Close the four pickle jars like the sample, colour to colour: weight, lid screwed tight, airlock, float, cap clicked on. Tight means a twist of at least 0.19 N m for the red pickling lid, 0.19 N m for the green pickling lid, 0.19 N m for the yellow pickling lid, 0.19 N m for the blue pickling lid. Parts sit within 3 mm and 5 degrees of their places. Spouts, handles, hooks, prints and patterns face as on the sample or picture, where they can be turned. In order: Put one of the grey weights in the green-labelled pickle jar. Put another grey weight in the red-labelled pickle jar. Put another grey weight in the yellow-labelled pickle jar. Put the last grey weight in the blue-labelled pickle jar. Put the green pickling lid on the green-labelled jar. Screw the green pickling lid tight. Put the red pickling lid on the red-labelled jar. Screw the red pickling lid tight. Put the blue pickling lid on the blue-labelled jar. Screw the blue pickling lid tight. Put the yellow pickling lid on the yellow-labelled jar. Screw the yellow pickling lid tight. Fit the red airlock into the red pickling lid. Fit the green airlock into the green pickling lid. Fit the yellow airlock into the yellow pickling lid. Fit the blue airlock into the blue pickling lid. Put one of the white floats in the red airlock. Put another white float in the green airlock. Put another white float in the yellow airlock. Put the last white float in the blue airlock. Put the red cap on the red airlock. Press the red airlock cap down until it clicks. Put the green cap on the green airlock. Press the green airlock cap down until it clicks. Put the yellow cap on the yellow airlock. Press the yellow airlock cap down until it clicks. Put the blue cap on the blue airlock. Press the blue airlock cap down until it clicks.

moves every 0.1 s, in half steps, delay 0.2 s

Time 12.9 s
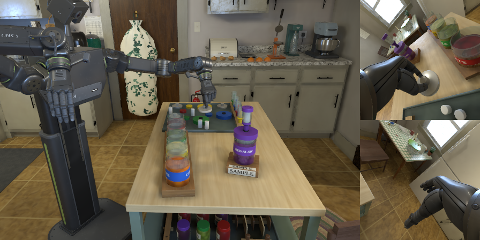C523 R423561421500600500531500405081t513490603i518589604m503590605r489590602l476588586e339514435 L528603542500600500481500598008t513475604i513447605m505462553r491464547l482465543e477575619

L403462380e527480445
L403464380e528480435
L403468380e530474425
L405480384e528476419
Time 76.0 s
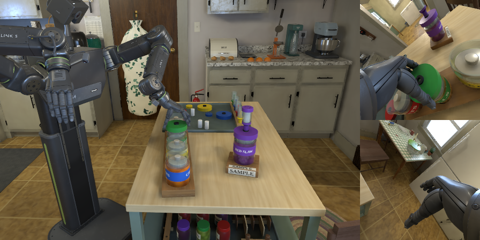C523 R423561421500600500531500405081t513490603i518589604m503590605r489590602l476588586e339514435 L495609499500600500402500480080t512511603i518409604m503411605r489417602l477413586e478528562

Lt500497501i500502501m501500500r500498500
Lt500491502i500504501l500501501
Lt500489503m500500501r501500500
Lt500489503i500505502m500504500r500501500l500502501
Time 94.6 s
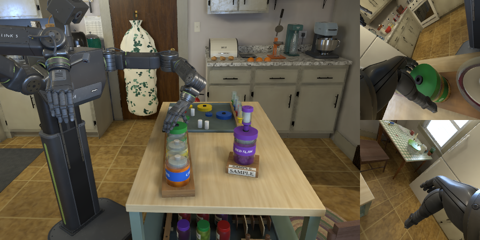C523 R423561421500600500531500405081t513490603i518589604m503590605r489590602l476588586e339514435 L495611500500600500580500560080t514516600i518403600m503404602r489404599l477410584e487557580

L500446502t498500500e500470496
L498430502t498500500i500501500
L498430502l500499499
L498440502
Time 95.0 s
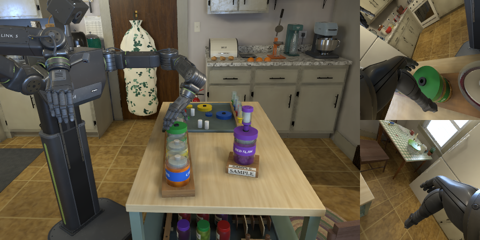C523 R423561421500600500531500405081t513490603i518589604m503590605r489590602l476588586e339514435 L495606500500600500580499560080t514517600i518404601m503404602r489404599l476407582e487555580

L498462502
hold
hold
hold
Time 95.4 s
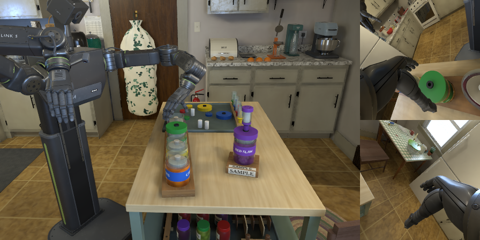C523 R423561421500600500531500405081t513490603i518589604m503590605r489590602l476588586e339514435 L495597500500600500580500560080t513517600i518405601m503404602r489404599l476407582e487551580

hold
B500500501
B502498510
B507493527
B512489545
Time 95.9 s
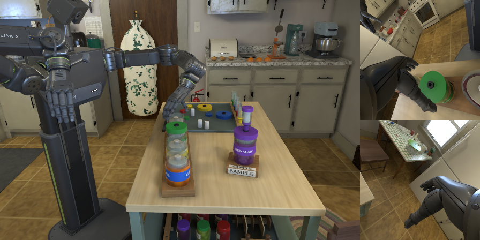C523 R423561421500600500532500405081t513490603i518589604m503590605r489590602l476588586e339514435 L495597501500600500580500560080t513517600i518405601m503404602r489404599l476407582e487550580

B515486558
B516485563
B516486561
B513488551
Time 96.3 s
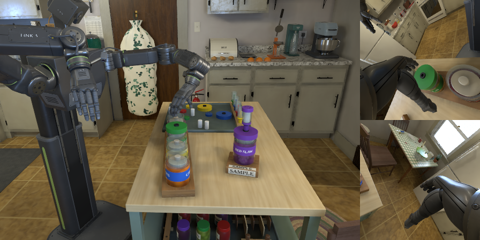C523 R442561423500600500544500410081t513490603i518589604m503590605r489590602l476588586e354514427 L502597511500600501571500570080t513517600i518405601m503404602r489404599l476407582e484550588

B509492535
B504496516
hold
hold
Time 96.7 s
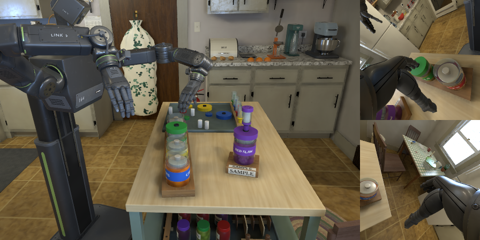C523 R460561428500600500555500417081t513490603i518589604m503590605r489590602l476588586e374514419 L508597523500600500561500579080t513517600i518405601m503404602r489404599l476407582e479550598

L498498502
hold
hold
L494502518t500502499i500498499m501498499r500498499l500498499
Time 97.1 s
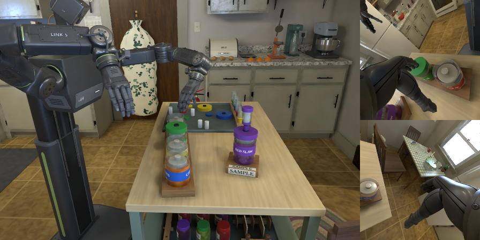C523 R459561428500600500555500417081t513490603i518589604m503590605r489590602l476588586e374514419 L508596523500600500561500579080t513517600i518405601m503404602r489404599l476407582e479550598

L487504536500498500500
L483506556500490500500
L480510567500478500500
L478512577500466500500
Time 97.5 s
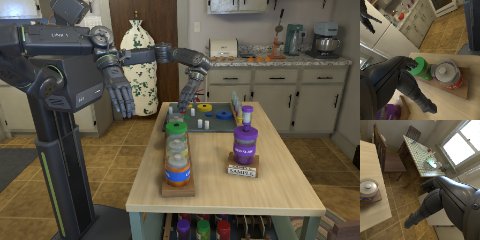C523 R459561428500600500555500417081t513490603i518589604m503590605r489590602l476588586e375514419 L507597526500600501561499579080t513518599i518403600m504402601r489402598l476405581e479550600

L476514583500458500500
L474514593498452500500e447500609
L470516601498450500500e435500614
L469518607498450500500
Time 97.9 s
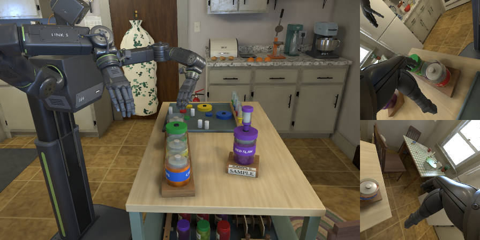C523 R459561428500600500555500417081t513490603i518589604m503590605r489590602l476588586e375514419 L504599537500600501546499589080t513518599i518403600m504402601r489402598l476405580e474551614

L469524609500450500500
L470530603500450502500
L472536595500450502500
L474544585500450502500
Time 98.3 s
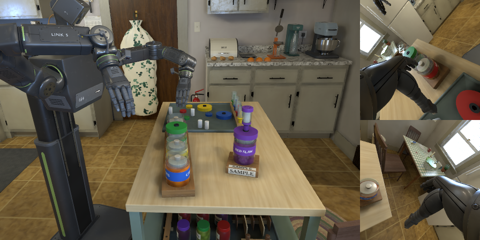C523 R459561428500600500555500417081t513490603i518589604m503590605r489590602l476588586e375514419 L500602553501600500521500598080t513518599i518403600m504402601r489402598l476405580e464552631

L476554577500450500500
L480566567500450500500
L483578558500450500500
L487588542500452500500
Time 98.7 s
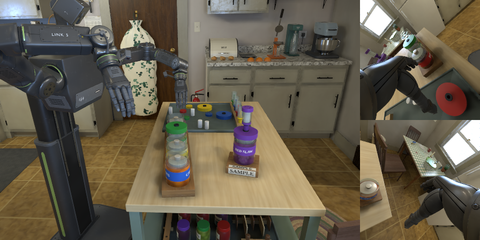C523 R459561428500600500555500417081t513490603i518589604m503590605r489590602l476588586e375514419 L497609566500600500495500600080t513518599i518403600m504402601r489402598l476405580e451555644

L491590530500456500500
L492582516500466500500
L494566508
L496542502
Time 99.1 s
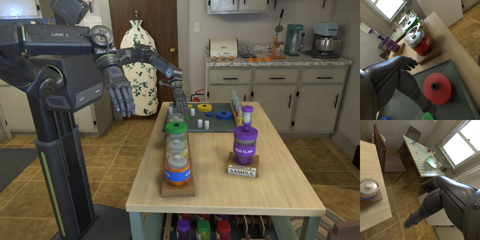C523 R459561428500600500555500417081t513490603i518589604m503590605r489590602l476588586e375514419 L496623573500600500470500595080t513518599i518403600m504402601r489402598l476405580e444558649

hold
hold
hold
hold
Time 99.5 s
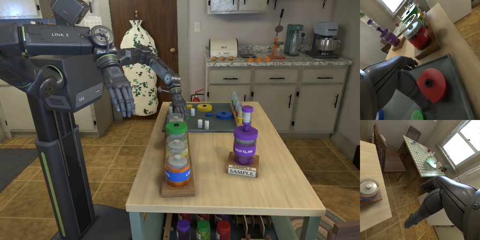C523 R459561428500600500555500417081t513490603i518589604m503590605r489590602l476588586e375514419 L495630574500600500464500593080t513518599i518403600m504402601r489402598l476405580e444559649

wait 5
L494506500
L492516500
L492528500
L494536500t500496502i500504502m500503502r500503502l500502501
L496540500t500494503i500506503m500505503r500505503l500504503
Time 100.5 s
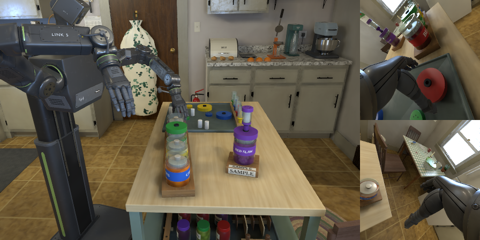C523 R459561428500600500555500417081t513490603i518589604m503590605r489590602l476588586e375514419 L495630574500600500464500593080t513518599i518403600m504402601r489402598l476405580e444560649

L498540500m500505503r500506503l500504503e516502492
L498530500t500495503i500504503m500506503r500506503l500505504
Lt500496502i500503502m500505502r500505502
Lt500495502i500504502m500505501r500505501l500505503
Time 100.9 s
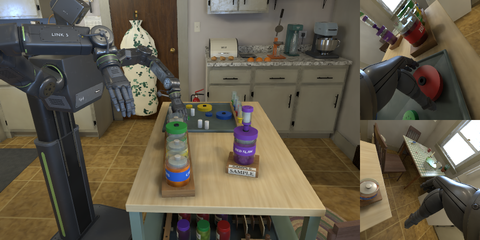C523 R459561428500600500555500417081t513490603i518589604m503590605r489590602l476588586e375514419 L494636574500600500464500593080t513514602i518408602m504406603r489406600l476408583e445561648

Lt500499500i500501500m500505500r500505500l500504502
Lm500505500r500505500
Lt500496501i500502501m500501500l500502501
Lt500490503i500504502
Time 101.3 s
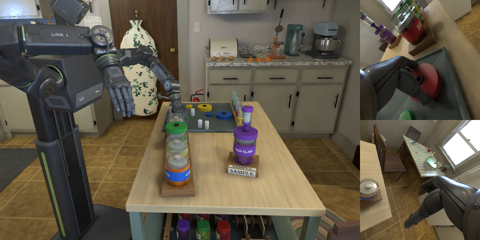C523 R459561428500600500555500417081t513490603i518589604m503590605r489590602l476588586e375514419 L495638574500600500464500593080t513512603i518409604m504412605r489413602l476414587e446560647

Lt500487504i500506502m500501501
Li500507502m500503501
Lt500486503i500510503m500507501r500503500l500503502
hold
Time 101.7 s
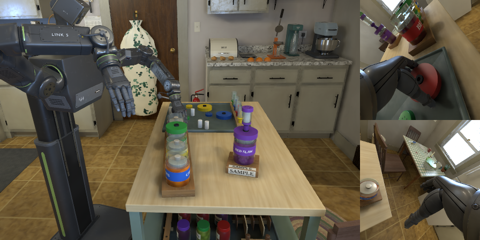C523 R459561428500600500555500417081t513490603i518589604m503590605r489590602l476588586e375514419 L495638574500600500464500593080t513510603i518409604m504412605r489416602l476416588e446560647

Lr501502500
L498498500r501502500
L498484500500496500500
L498466498500490500500
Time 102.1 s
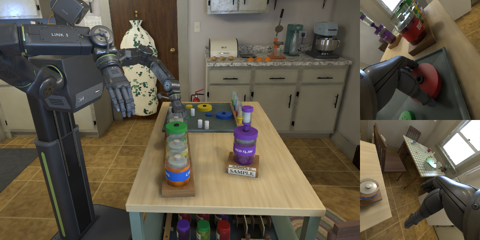C523 R459561428500600500555500417081t513490603i518589604m503590605r489590602l476588586e375514419 L495638574500600500464500593080t513510603i518411604m504413605r489417602l476419589e446560647

L498434494500480498500
L498408490500470498500
L497388478500462498500
L499382468500456500500
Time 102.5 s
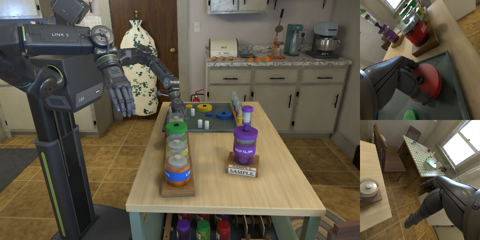C523 R459561428500600500555500417081t513490603i518589604m503590605r489590602l476588586e375514419 L495633573500600500459500591080t513510603i518411604m504413605r490417602l476419589e445560648

L499382450500454500500
L498388432498452500500i499507502m500505500
L500400412498452498500
L499412394498452498500e588460434
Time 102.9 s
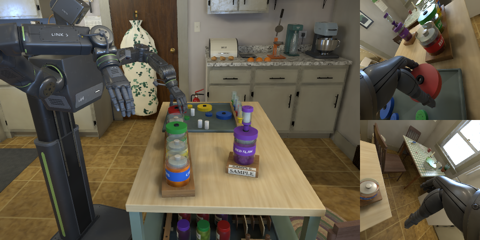C523 R459561428500600500555500417081t513490603i518589604m503590605r489590602l476588586e375514419 L494615568500600501440499580080t513510603i518411604m504413605r490417602l476419589e442557650

L499428380498452498500e606458413
L499442374498452498500e613454387
L497458376498452498500
L495474384498452500500e597460368
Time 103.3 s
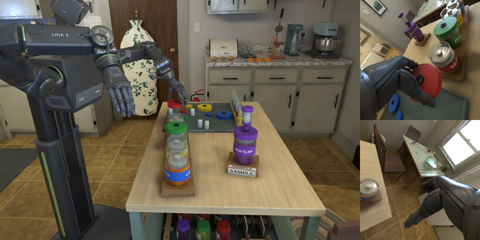C523 R459561428500600500555500417081t513490603i518589604m503590605r489590602l476588586e375514419 L495602553500600500422500562080t513510603i518411604m503413605r490417602l476419589e454553642

L495494394498454500500e581452366
L496514406498460500500e565452370
L496532434500472498500e544458399
L497538462500482498500e526472431
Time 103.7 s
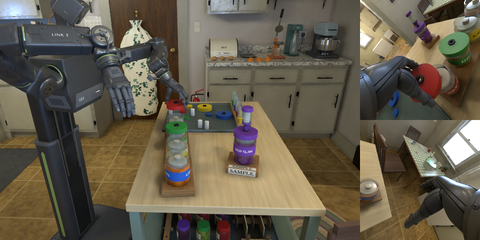C523 R459561428500600500555500417081t513490603i518589604m503590605r489590602l476588586e375514419 L494599535500600500409500541080t513510603i518411604m503413605r490417602l476419589e469546623

L500530486e511480464
hold
hold
hold
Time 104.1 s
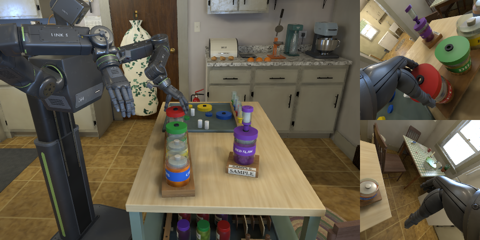C523 R459561428500600500555500417081t513490603i518589604m503590605r489590602l476588586e375514419 L494605528501600500405500532080t513510603i518411604m503413605r490417602l476419589e474540609

L498500502t499487503i498507502m501505501r500503501
hold
hold
Li499507502r500501500
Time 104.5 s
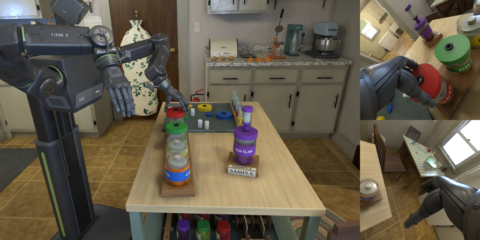C523 R459561428500600500555500417081t513490603i518589604m503590605r489590602l476588586e375514419 L494605528501600500405501532080t513510603i517411604m504413605r489417602l476419589e474540609

hold
L498500504
hold
hold
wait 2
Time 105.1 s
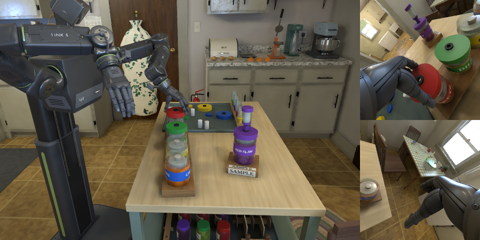C523 R459561428500600500555500417081t513490603i518589604m503590605r489590602l476588586e375514419 L494605528501600500405501532080t512510603i517411604m504413605r489417602l476419589e474540609

L498500502498500502500
L496504502494500504500
L496510502
L496516502
L498518502
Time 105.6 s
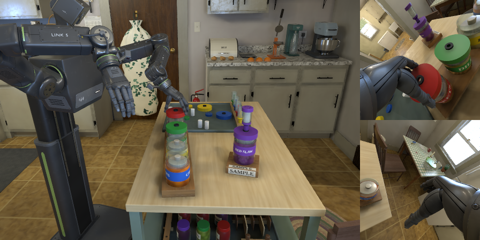C523 R459561428500600500555500417081t513490603i518589604m503590605r489590602l476588586e375514419 L494606529499600499405500532080t512510603i517411604m504413605r489417602l476419589e474541611

L498520502
L498514500502500500500
L498508500504500498500
Li500506502
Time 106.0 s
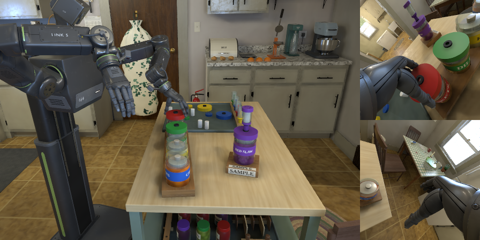C523 R459561428500600500555500417081t513490603i518589604m503590605r489590602l476588586e375514419 L494609529499600498405499532080t512510603i517411604m504413605r489417602l476419589e475543610

hold
Li500507502
hold
hold
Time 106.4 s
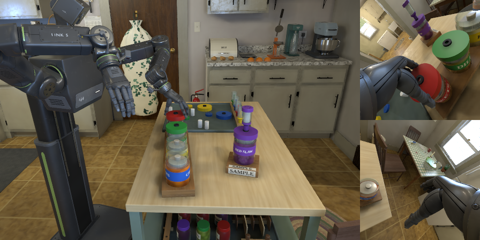C523 R459561428500600500555500417081t513490603i518589604m503590605r489590602l476588586e375514419 L494609529499600500405500531080t512510603i517411604m504413605r489417602l476419589e475543610

L496502500500516498500t500481504i500510503m501507500r500503501
L496504502500534498500t500477504i499511503m501508500
L496504502500554498500
L496504502500570500500i499512503r501502500e481500544
L496506502500592500500
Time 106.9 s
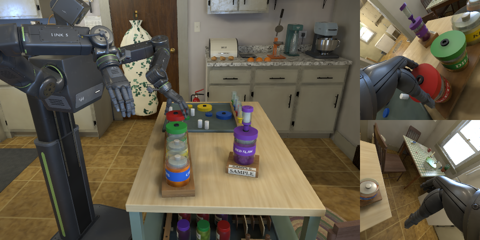C523 R459561428500600500555500417081t513490603i518589604m503590605r489590602l476588586e375514419 L494609529500600500408500540080t512510603i517411604m504413605r489417603l476419589e474543611

L496506504500608500500
L496506504498612500500
L498504504498608498500t502479504m500510501r501504501
L500504504496602498500
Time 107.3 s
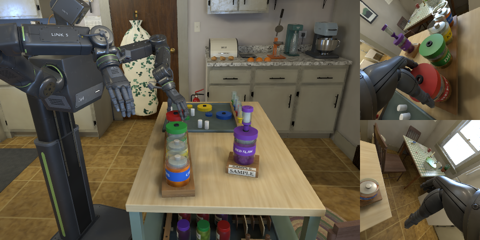C523 R459561428500600500555500417081t513490603i518589604m503590605r489590602l476588586e375514419 L494609529499600502436498577080t511509604i517410604m504412605r489416602l476419589e471542617

L500504502496600498500
L500506502498606500500
L498506502498616500500
L498506504496628502500e531556451
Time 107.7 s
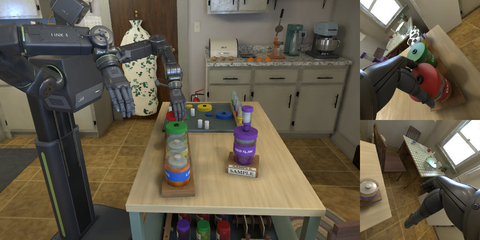C523 R459561428500600500555500417081t513490603i518589604m503590605r489590602l476588586e375514419 L494609529500600502485498599080t512509603i517410604m503412605r489417603l476419589e470543620

L498506504496634502500
L498506504496638504500
L498506504496632504500e536516401
L496506504498600504500
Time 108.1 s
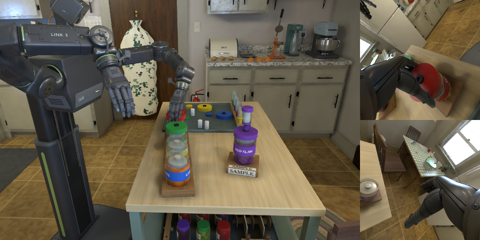C523 R459561428500600500555500417081t513490603i518589604m503590605r489590602l476588586e375514419 L494609529501600502547498588080t513509604i517410604m503412605r489417603l476419589e474550614

L496504502498560502500m501510501r500502500
hold
L496504504
hold
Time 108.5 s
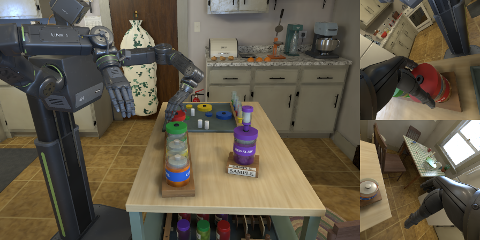C523 R459561428500600500555500417081t513490603i518589604m503590605r489590602l476588586e375514419 L494609529500600500584500554080t512510603i517411604m503413605r488417603l476419589e478552602

hold
L498502504t501483504i500508503m501506501
L498500504t500495502i500503501m500502500r500501500
L498498504t500501500i500499500m500499500r500499500
Li500499499m500499500r500498500l500499499
L498496502t500501500i500498499m500498500r500497500l500498499
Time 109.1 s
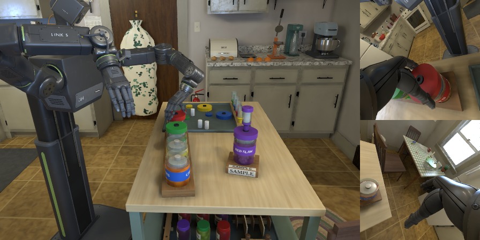C523 R459561428500600500555500417081t513490603i518589604m503590605r489590602l476588586e375514419 L494609529500600500585500552080t512512603i517410604m503412605r488417602l476419589e479552601

L500496502500494500500t500502499i500498498m500498499r500497500l500497499
L500496502500460500500t500507496i500494496m500493496r500493499l500494497e491486528
L498496502500420500500t501505497i500496498m500494497r501490497l500491495
L498498502500388500500i501498499
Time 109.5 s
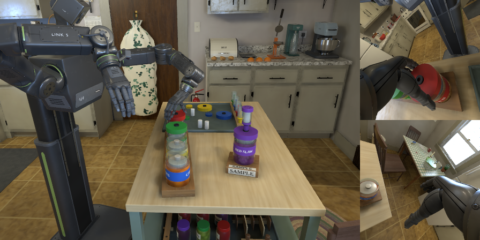C523 R459561428500600500555500417081t513490603i518589604m503590605r489590602l476588586e375514419 L494609529500600500585500553080t512513602i517408602m503410605r488414603l476418589e478552601

L498498502498372500500m501498500r501495497e464468585
L498498500498368500500l500496497
L496496500496370500500
L496496498496382500500t500499500i500499500l500497498e473446535
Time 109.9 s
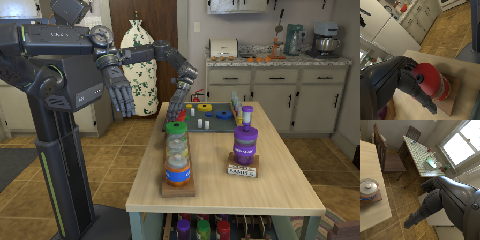C523 R459561428500600500555500417081t513490603i518589604m503590605r489590602l476588586e375514419 L494609529500600502544498590080t512517600i518405601m503404602r489405599l476410584e475548611

L494494498494394500500t500499500e479462525
L494494496494404500500l499497498e488488516
L494496498496408500500l500499499
L498496498498400500500
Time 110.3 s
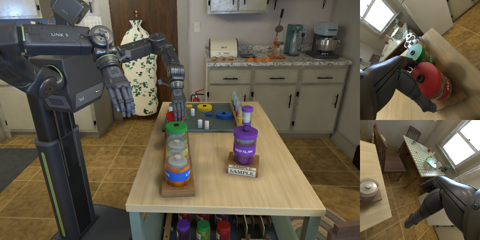C523 R459561428500600500555500417081t513490603i518589604m503590605r489590602l476588586e375514419 L494609529500600502483498599080t513516600i518404601m504404602r489404599l477407582e471540618

L500498498498388498500
L502496498498376498500
L502496496496368496500e532502429
L502494496498362496500e536478401
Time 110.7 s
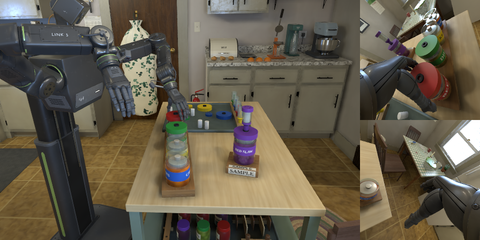C523 R459561428500600500555500417081t513490603i518589604m503590605r489590602l476588586e375514419 L494609529498600502436497577080t513516600i518405601m504404602r489404599l477407582e470541619

L500496496498362496500e529438369
L500498498500360496500e514406342
L500498500502366496500t500498501i500504502m500504502r500502501l500503502e496392332
L500498504504400496500t500496503i500506503m500507503r500504503l500505503e487412364
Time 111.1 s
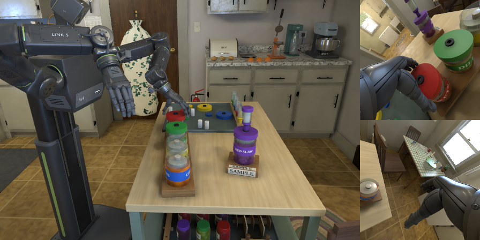C523 R459561428500600500555500417081t513490603i518589604m503590605r489590602l476588586e375514419 L494609529498600499401498517080t513516600i518405601m504404602r489404599l477407582e475539607

L500500504504438496500i500506503l500505504e486444408
L500500506502472498500t500496502i500505502m500506501r500504502l500504503
Lt500494502i499500500m500505500r500506501
Lt500494502i500499500m500505500r500506501l500503502
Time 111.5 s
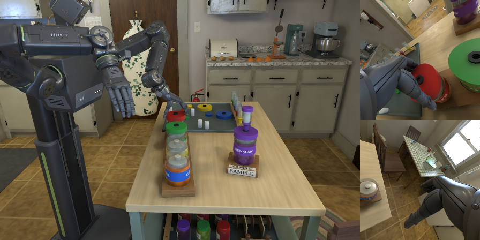C523 R459561427500600500555500417081t513490603i518589604m503590605r489590602l476588586e375514419 L494609528500600500406500466080t513513602i518409603m504411605r489408601l476411585e474524584

Lt500499500i500499500m500501500r500505501l500503502
Lt500492502i500504501m499502501r500504500
Lt500484503i500509502m499505501
Lt500480504i500510503m499507501
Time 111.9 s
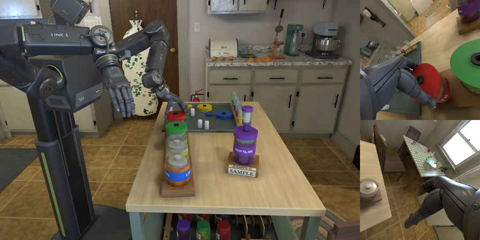C523 R459561428500600500555500417081t513490603i518589604m503590605r489590602l476588586e375514419 L494609529500600500406500465080t513511603i518408603m504412605r489414602l476415587e474524584

Lm500508501
L500500502500502500500t500474504i500513504m500512501r500503500l500503502e498494494
L500504502500516500500t500468503i499517504m500514500e494486498
L500506502500534500500t500467503i499518504
L498506502500556500500t500466503r501505501
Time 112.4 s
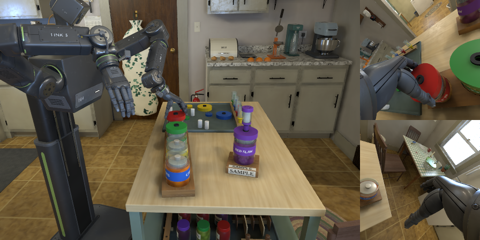C523 R459561428500600500555500417081t513490603i518589604m503590605r489590602l476588586e375514419 L494609529500600500406500465080t513509604i518410604m504412605r489416602l477416588e473523584

L498506504500578500500i500517504e498508566
L496508504500604500500e505548612
L496508504500624500500e504584650
L496508504500640500500e496606662
